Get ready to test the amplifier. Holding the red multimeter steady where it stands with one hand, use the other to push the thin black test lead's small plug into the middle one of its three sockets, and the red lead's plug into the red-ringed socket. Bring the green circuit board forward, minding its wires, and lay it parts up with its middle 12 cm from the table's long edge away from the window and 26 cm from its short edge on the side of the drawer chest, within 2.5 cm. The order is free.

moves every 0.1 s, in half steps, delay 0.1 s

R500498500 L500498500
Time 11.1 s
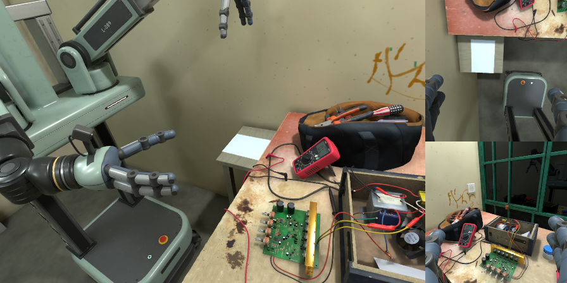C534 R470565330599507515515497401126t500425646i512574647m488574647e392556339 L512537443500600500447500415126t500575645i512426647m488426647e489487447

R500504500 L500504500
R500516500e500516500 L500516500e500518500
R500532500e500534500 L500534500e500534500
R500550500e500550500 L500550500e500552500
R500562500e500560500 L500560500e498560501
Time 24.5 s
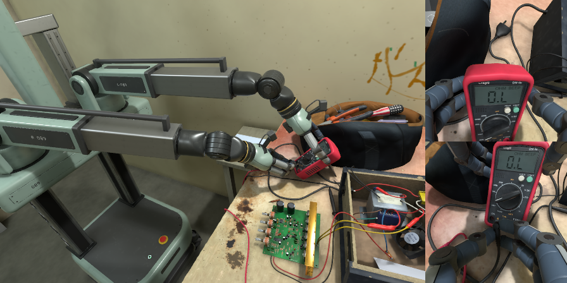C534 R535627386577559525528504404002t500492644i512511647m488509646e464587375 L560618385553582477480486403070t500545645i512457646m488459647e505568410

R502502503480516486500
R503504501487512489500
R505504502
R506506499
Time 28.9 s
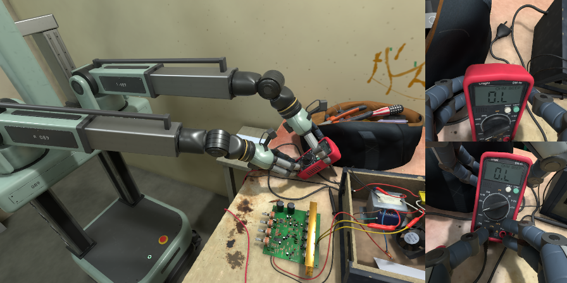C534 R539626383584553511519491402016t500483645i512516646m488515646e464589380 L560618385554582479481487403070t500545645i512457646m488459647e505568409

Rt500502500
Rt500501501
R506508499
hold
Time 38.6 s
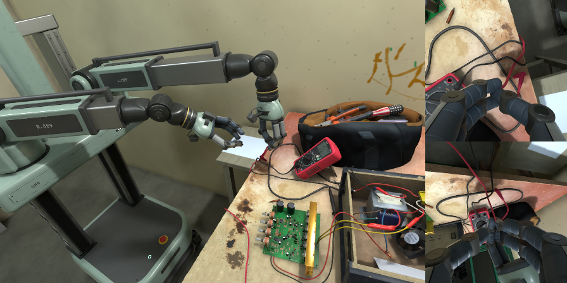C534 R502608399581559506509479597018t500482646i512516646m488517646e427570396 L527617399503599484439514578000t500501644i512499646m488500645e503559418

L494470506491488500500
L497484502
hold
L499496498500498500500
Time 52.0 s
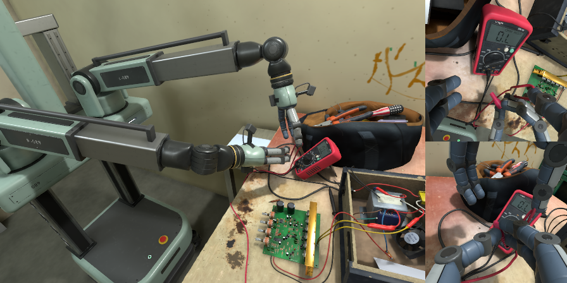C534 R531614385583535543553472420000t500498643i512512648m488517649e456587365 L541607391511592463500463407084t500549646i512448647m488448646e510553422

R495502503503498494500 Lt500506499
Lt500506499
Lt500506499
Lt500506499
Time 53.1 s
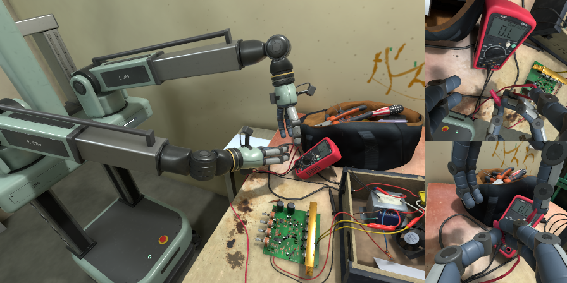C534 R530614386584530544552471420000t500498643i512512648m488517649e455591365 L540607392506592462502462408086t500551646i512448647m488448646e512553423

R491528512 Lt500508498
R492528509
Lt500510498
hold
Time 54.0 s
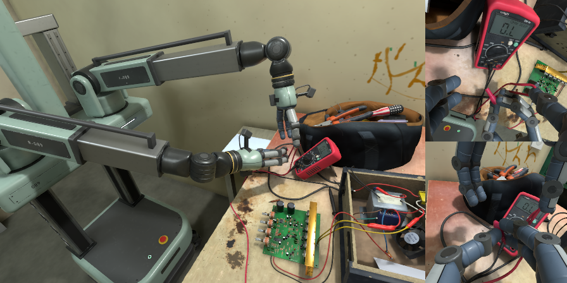C534 R530617387585530544552470420000t500498643i512512648m488518649e454593366 L539608392505593464502463407086t500551646i512448647m488448646e512553422

Lt500513497
L500490500
R494510506
hold
L500498500500500500500t500509497
hold
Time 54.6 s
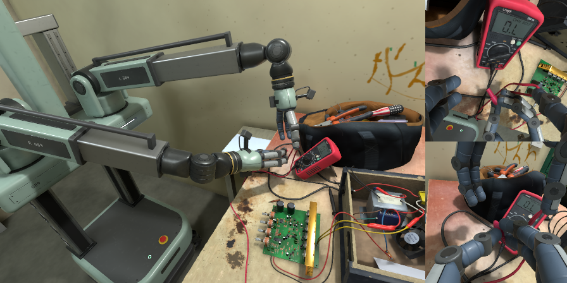C534 R529618387585530544552471420000t500498643i512512648m488518649e454594366 L539610392505594465501465406089t500555645i512448647m488448646e512554421

Lt500508498
hold
L500492500t500506499
Lt500509499i500496500m500496500
R497506506 Lt500517498i500489500m500489500
R498504508 Lt500519497
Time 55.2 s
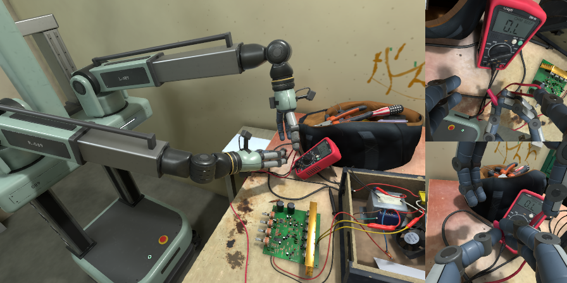C534 R529618387584530544552471420000t500498643i512512648m488518649e454594366 L539610392505594467501467406092t500556645i512447647m488447647e512554421

Lt500518496
R496504509
Lt500513496
hold
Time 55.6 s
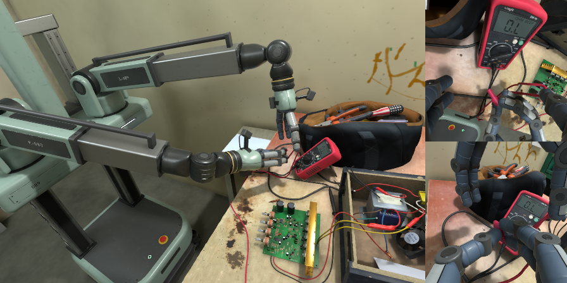C534 R529618388585530544552471420000t500498643i512512648m488518649e454593367 L539610392505594467501467406110t500564645i512437647m488437647e512554421

R497508506 Lt500512497
Lt500511497
L500486500t500510497
R493510508498498501500 L498476504497500502500
R490510510495496498500 L493470511498502505500
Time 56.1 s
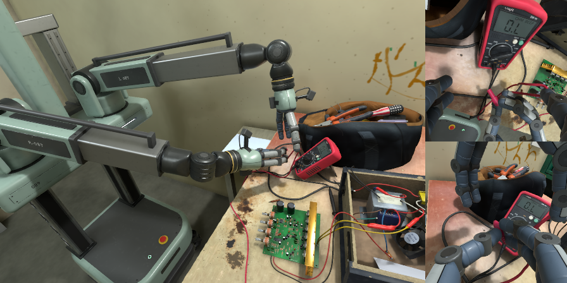C534 R530617388585530544552471420000t500498643i512512648m488518649e454593367 L539610392505594467501467406111t500565646i512437647m488437647e512554421

R486512515491494496500 L484472521500504512500t500510496
R482514517486494496500 L476476527502504515500
R479516519484494495500 L469478531503506521500
R477516520483492494500 L464476534504508523500t500513496
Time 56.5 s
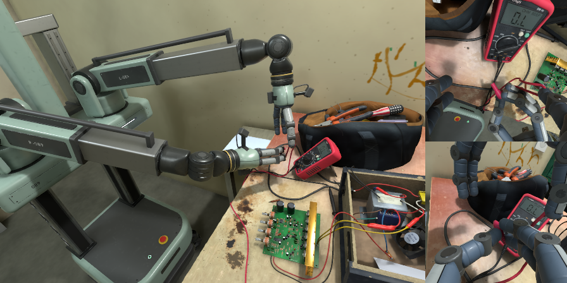C534 R528617389585530544553465423000t500498643i512512648m488518649e453593368 L536608396498595470500470405109t500563646i512437647m488437647e513552422

R477518520482492492500 L463472537505508525500t500512496
R479518519482492492500 L464470534504508523500
R479518516483494494500 L468466529503508521500
R485518513486494496500 L474462524500506516500
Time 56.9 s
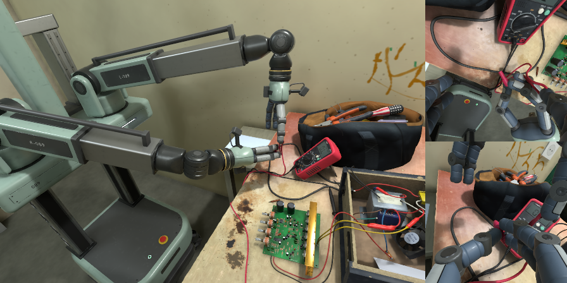C534 R525618392585530544553454429000t500498643i512512648m488518649e450594370 L530606402485596477500476403111t500565646i512437647m488437647e515550424

R489520509490496499500 L482460517496506514500t500510495
R494520506 L487458510
L491456505
L494456501
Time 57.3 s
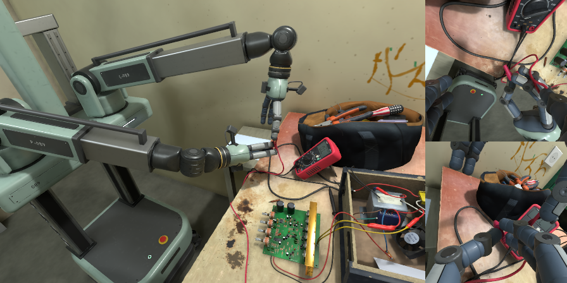C534 R523617393585529544552447433000t500498643i512512648m488518649e447593372 L527604404478596481500481402110t500565646i512437647m488437647e517548423

hold
L498464501
L498466501
Lt500511495
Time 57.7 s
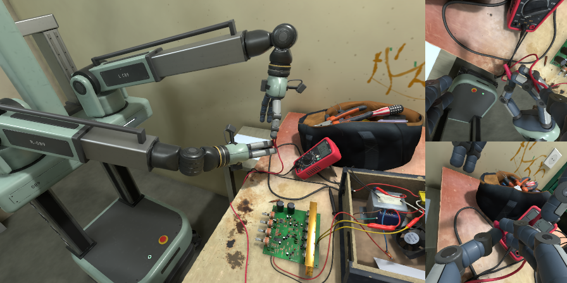C534 R523616394585529544552446434000t500499643i512512648m488519649e447592372 L527603404478596483500482402110t500565646i512437647m488437647e517547422

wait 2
R502528499504500507500 L497474502483500503500
R501524502502500503500 L494478501480498505500
R501520502500502500500 L487486501476488511500
R499518503497504495500 L481492499474480515500
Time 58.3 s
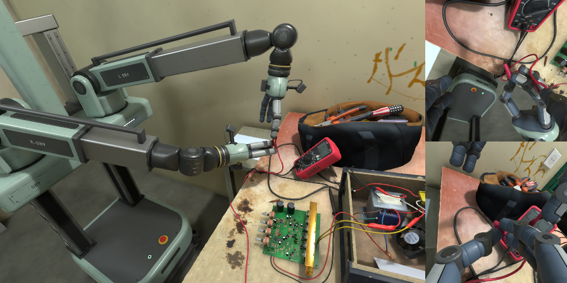C534 R522616393586529543552446434000t500499643i512512648m488519649e446593372 L527603404477596483501482402111t500565646i512437647m488437647e517547422

R499518503495506491500 L475496496471472521500
R500518504493508488500 L470496492470468524500
R498520505491510484500 L468496488471464526500
R499520507493510483500 L467494487472464527500t500509496
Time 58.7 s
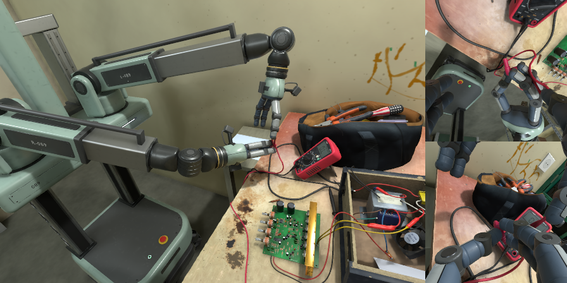C534 R522616394589524539546440434000t500498643i512512648m488519649e444595374 L523604403472591470518475405112t500566645i512437647m488437647e516551428

R499520507493508483500 L467492487474464526500
R500522509492508486500 L469490486476468523500t500509497
R501524506493506488500 L473488485479476516500
R502524508494504494500 L479484487482484513500
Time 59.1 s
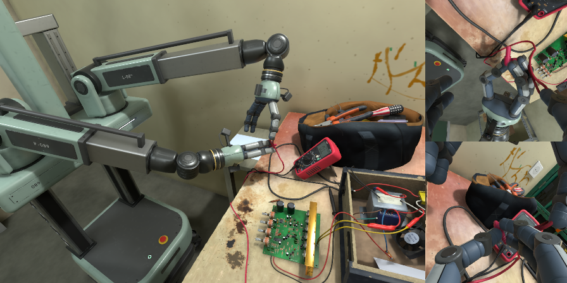C534 R522617394593516533535433435000t500499643i512512648m488519649e442599378 L518605401467583455542470414110t500565645i512437647m488437647e514556434

R503524505498502497500 L487482489485492506500
R504524507 L491480492t500510497
R504524507 Lt500510497
hold
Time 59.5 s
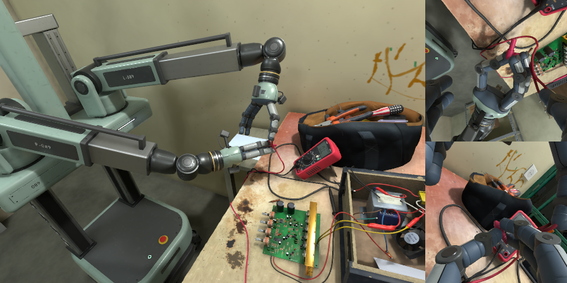C534 R522617394595512530529429436000t500499643i512513649m488520649e441602379 L516605399467579449552471420109t500564645i512437647m488437647e512558436

hold
R504520507501498506500
hold
hold
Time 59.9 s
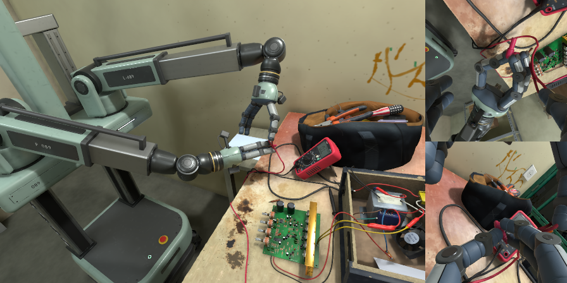C534 R522618394595511530529429436000t500499643i512513649m488520649e441603380 L516605399466579449553471420109t500564646i512437647m488437647e513558436

R503520505
hold
R502518503 L495484496489506493500
R500516504501494506500 L498486497488508491500
R496510505500490509500 L502492496488512486500
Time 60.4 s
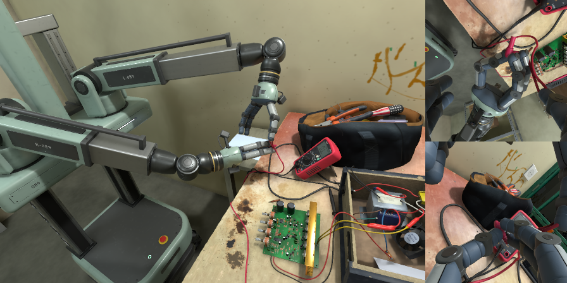C534 R522618394595512530529429436000t500499643i512513649m488520649e441602380 L516605399466579449552471420109t500564646i512437647m488437647e513558436

R490506506497482511500 L508498498488516479500
R481504506494474513500 L515504498489522472500
R476502507493468516500 L520506498488526467500
R473502509491466517500 L525508495490528466500t500510497
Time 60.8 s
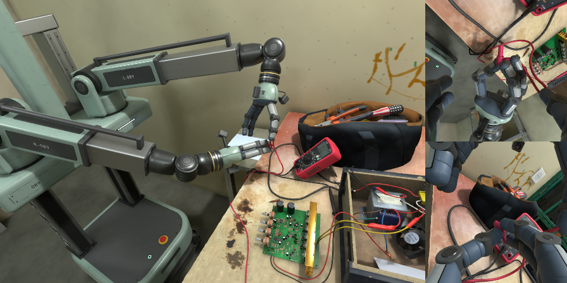C534 R520617395591516538538429441000t500499643i512513649m488519649e441600377 L518606399470581449543464417110t500564645i512437647m488437647e512558436

R471500510491464517500 L527508494490528466500
R471502510490466515500 L527508491492528465500
R470502512490466515500 L529506490493526467500
R472504511492472514500 L526502490493522472500t500512496
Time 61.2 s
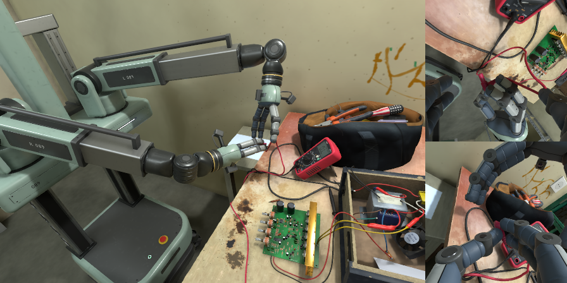C534 R516616396581525553553429453000t500499643i512513649m488519649e442595370 L523608399477584451522456413109t500563646i512437647m488437647e513558435

R476508514494476510500 L524498489494516478500
R480510514495484507500 L519494489494510485500
R483514514 L515490489t500516495
R487514514 L510488490t500518495
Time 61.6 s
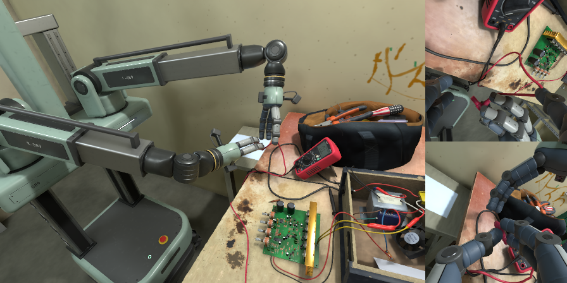C534 R513616397573531560561430462000t500500643i512513649m488520649e444592366 L526610398481586452508453412104t500558646i512437647m488437647e513558433

R489514513500496504500 Lt500520494
Lt500522494
hold
Lt500523493
Lt500523492
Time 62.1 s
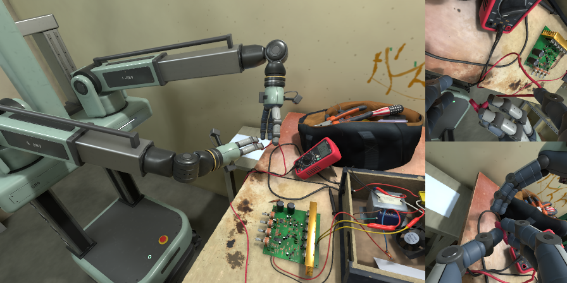C534 R512616397573531561561430463000t500500642i512514649m488521650e444591366 L526610397481586453506453412103t500558647i512437647m488437647e513558433

L508488493t500524492
R490516515 L508486491
R487518517 L510482490t500525492
R485520518 L511480487t500525491
R483520519 L511480487t500526491
R486522520 L511480487t500527490
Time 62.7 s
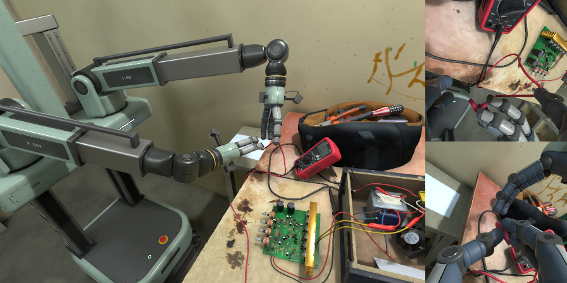C534 R512617398573531561561430462001t500501642i512515649m488523650e444592367 L527609397481586453506453412103t500558647i512437647m488437647e514558432

R486522520 L511480487
R486522520 L513478486t500529490
R485518518t500512492i500471486
R485518518 L512482489t500529490
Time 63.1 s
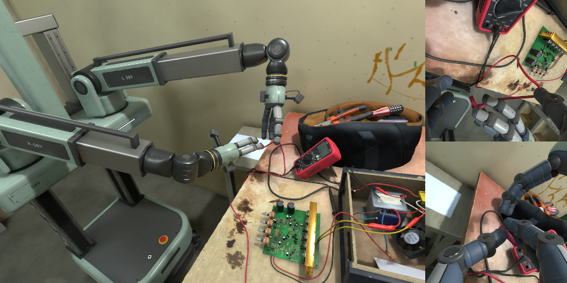C534 R511617398573531561561430463000t500504640i512517650m488526650e443592367 L527608396481586453506453412103t500557646i512437647m488437647e514557431

Lt500530489
hold
Lt500531489
Lt500531489
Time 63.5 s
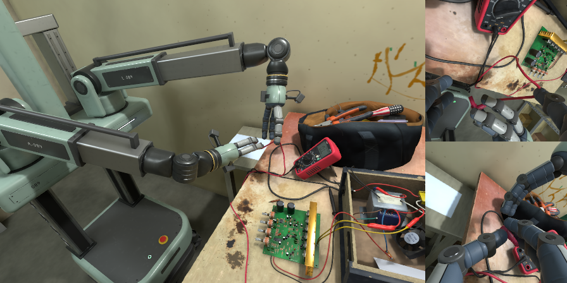C534 R511618398573531561561430463001t500505639i512518650m488528651e443592368 L527608396481586453505453412103t500557646i512437647m488437647e514557431

Lt500531489
Lt500532488
R489514513 L508486493t500532488
R491512512t500512493i500468486m500457485 L507488496t500532487
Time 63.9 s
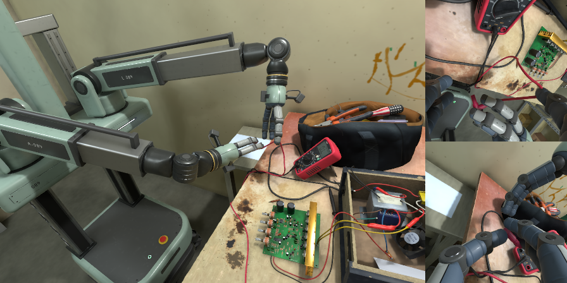C534 R511618399573532561561430463002t500504640i512518650m488529651e443592368 L527608396481586453505453412105t500560646i512437647m488437647e514557431

R501496497t500509496i500479491 L497502506
R507488492t500510495m500480491 L491514512t500490505
R510484485t500511494i500481491 L487516514t500478510
R510482485t500497502i500492497m500492497 L488516516t500476511
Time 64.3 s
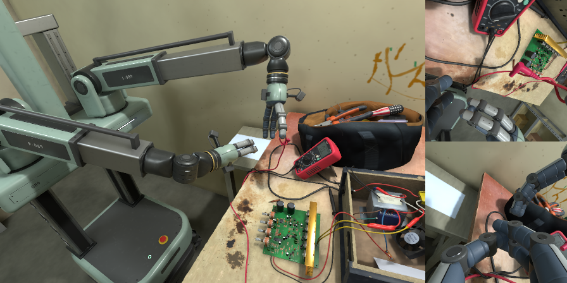C534 R510619400572532562563431463000t500507639i512504646m488504646e443593368 L528607396482585451507451413126t500589635i512437647m488437647e514556432

R510484485i500493497m500493497 L488512516t500484506
R509486488t500495503i500495498m500494498 L489510513t500492503
R507488492 L492508509
R503492494t500495503i500496499m500496499
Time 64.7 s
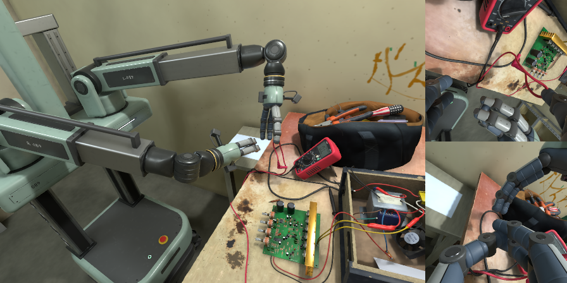C534 R512617397571532562563431463000t500505640i512504646m488504646e445591366 L526610398482585450508451413111t500566645i512437647m488437647e512559434

Rt500492504i500499500m500499500
Rt500490504i500501500m500501500
hold
hold
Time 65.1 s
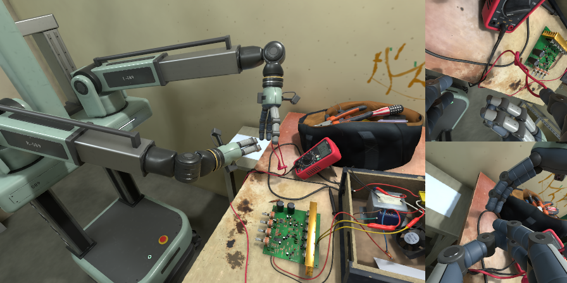C534 R513616397572532562563431463000t500503640i512504647m488504647e445591365 L526610399482585450508451413110t500565646i512437647m488437647e512559435

Rt500493504i500500499m500499500
Rt500494503
hold
Rt500493503
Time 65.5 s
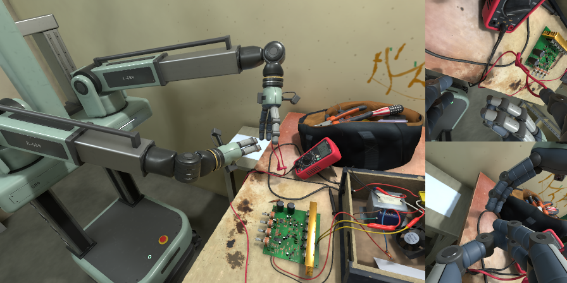C534 R513616397572532562563431463000t500502640i512504646m488504647e445591365 L525610399482585450508451413110t500565646i512437647m488437647e512559435

R500498500502500499500i500501500m500500499
R499500498504502500500t500488504i500505501m500505500
R497500495509506500500t500480505i500513502m500513501
R493502488517512502500t500476505i500517502m500516501
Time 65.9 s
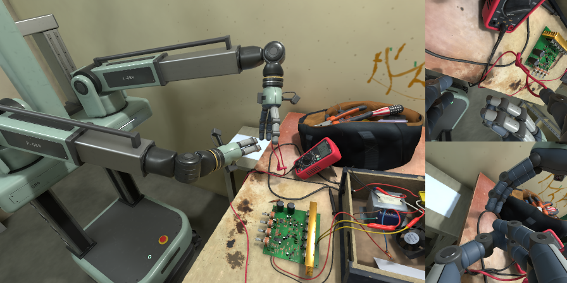C534 R513616397572532562563432463000t500501640i512504646m488504647e445591365 L525610399482585450508451413110t500565646i512437647m488437647e512559435

R490504483525520504500i500514501m500514501
R486508476537528504500t500492501i500508500m500508500
R486510471547536506500i500503499
R485512465554542506500i500500499m500501499
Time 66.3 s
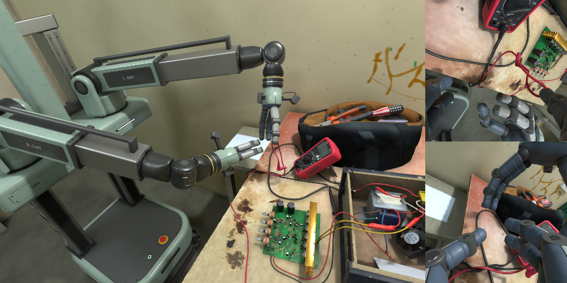C534 R512617394577525559559438449024t500479645i512520648m488519648e441595365 L525610399482585450508451413110t500565646i512437647m488437647e512559435

R489512460561546507500t500501500
R496514456564548507500
R505516456564548507500
R515516457561546507500t500501501i500499500m500499500
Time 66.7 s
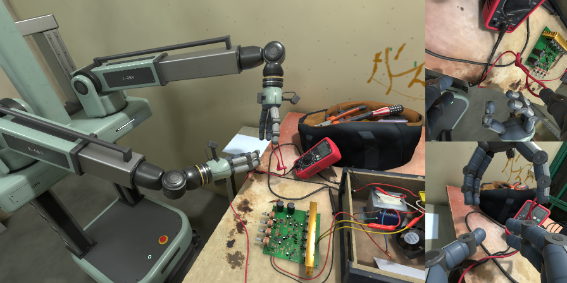C534 R510618388589511544545462419024t500479645i512520647m488520647e433603368 L525610399482585450508451413110t500565646i512437647m488437647e512559435

R521514460556542505500
R522514467547536506500
R521510472537528504500
R514506480527520503500
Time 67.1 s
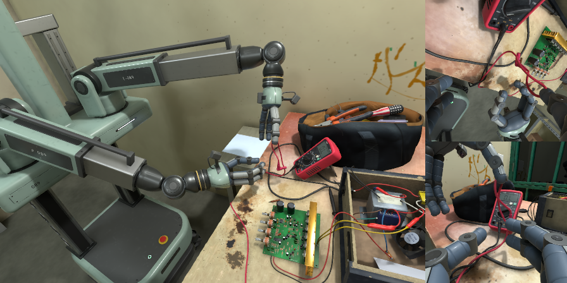C534 R513621380597504523524493403023t500479646i512519647m488519647e432609372 L525610399482585450508451413110t500565646i512437647m488437647e512559435

R508502486517514502500
R505500493510508501500
hold
hold
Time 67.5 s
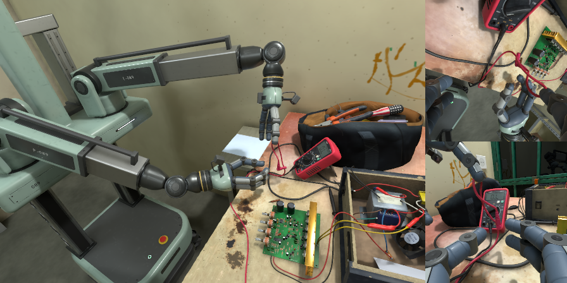C534 R516622378599503514514506401023t500480646i512519647m488519647e433610374 L525610399482585450508451413110t500565646i512437647m488437647e512559435

hold
R504498500497498499500
R512498500492496498500
R523498501489492497500
R532498500486490496500
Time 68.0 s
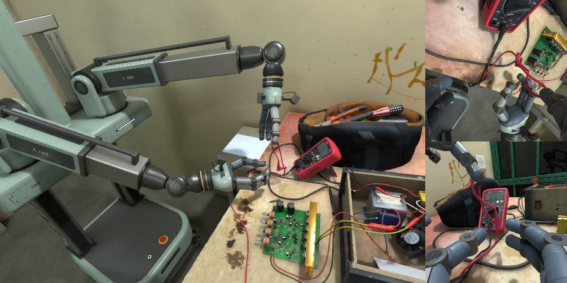C534 R516622378599503515514505401023t500480646i512519647m488519647e434610374 L525610399482585450508451413110t500565646i512437647m488437647e512559435

R538498502489492497500
R539498503492496498500
R532498505
R525498504
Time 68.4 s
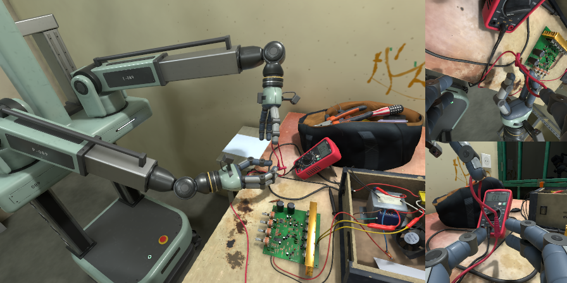C534 R522622378598502519519499402023t500480646i512519647m488519647e440611372 L525610399482585450508451413110t500565646i512437647m488437647e512559435

hold
hold
hold
hold
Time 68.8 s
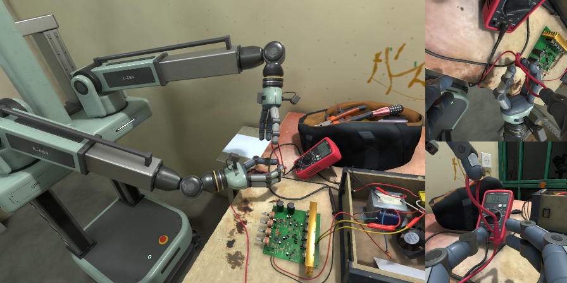C534 R525622379598502519519498402023t500480646i512519647m488519647e443611372 L525610399482585450508451413110t500565646i512437647m488437647e512559435

R500498500t500506500i500494500m500494500
hold
Rt500506500i500494500m500494500
Rt500506500i500493500m500494500
Rt500506500i500494500m500494500
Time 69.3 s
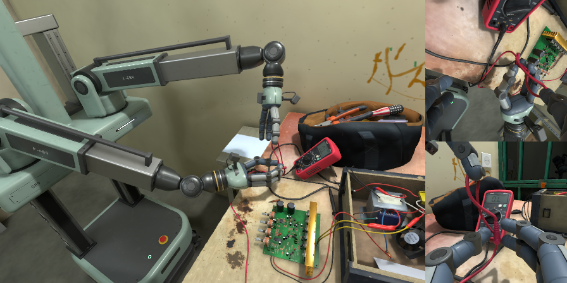C534 R526622379598502519519498402011t500485646i512514647m488514647e443611372 L525610399482585450508451413110t500565646i512437647m488437647e512559435

Rt500506500i500493500m500494500
Rt500501499i500493499m500497499
Rt500510495i500492496m500492496
Rt500519489i500486492m500485492
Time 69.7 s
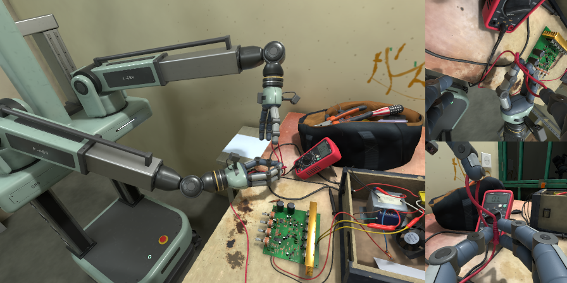C534 R526622379598502519519498402005t500488646i512509648m488510647e443611372 L525610399482585450508451413110t500565646i512437647m488437647e512559435

Rt500527485i500482490m500481490
Ri500481490m500481491
Rt500525486
hold
